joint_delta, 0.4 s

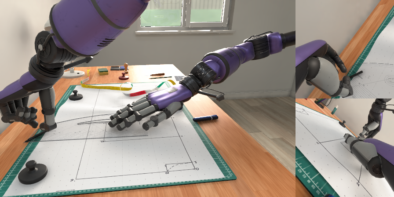R joints 80 -21 -95 59 -138 32 -142, 687 529 696, 18 28 -94, 42 85 33, 52, tips 97 182 130, 47 251 169, 8 268 178, -31 254 170, -69 211 154. L joints -51 134 12 62 135 -20 9, 947 860 793, 4 1 -100, -95 -31 -5, 3, tips 29 -61 196, 31 -104 198, 11 -76 130, -17 -71 116, -38 -68 104. Torso joints 310. Camera 234 1141 1160, 58 -73 -36, -79 -62 -1

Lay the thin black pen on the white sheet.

R494499497495494495502500t500500500i500500500m500500500r501500500l499504494 L478497509496497515501497t500496500i500504500m500500500r500500500l500500500
